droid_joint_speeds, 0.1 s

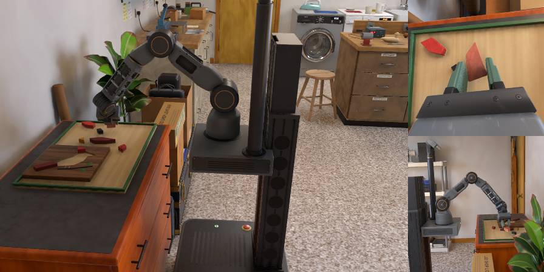R joints -2 44 98 -63 54 -48, 559 -116 81, 11 -72 -69, -99 -13 -2, 37. Torso joints 444. Base. Camera 47 1514 755, 5 -91 -41, -100 -7 1

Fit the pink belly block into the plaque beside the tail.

[-0.30, -0.25, 0.41, -0.81, -0.42, 0.28, 0.65, 0.000, 0.000, 0.000, 0.00]
